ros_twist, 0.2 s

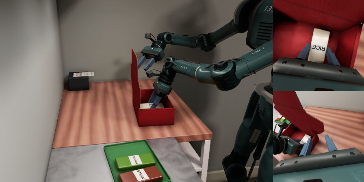R 572 -207 167, 59 56 -59, 68 -73 -1, 44. L 535 -67 26, 43 3 -90, 8 -100 1, 53. Base. Camera 655 1067 508, -4 -94 -34, -100 4 0

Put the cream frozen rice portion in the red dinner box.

right_twist: {linear: {x: 0.000, y: 0.000, z: 0.000}, angular: {x: 0.00, y: 0.00, z: 0.00}}
right_gripper: {position: 0.044}
left_twist: {linear: {x: 0.005, y: 0.001, z: -0.025}, angular: {x: 0.00, y: 0.00, z: 0.00}}
left_gripper: {position: 0.050}
cmd_vel: {linear: {x: 0.000, y: 0.000}, angular: {z: 0.00}}
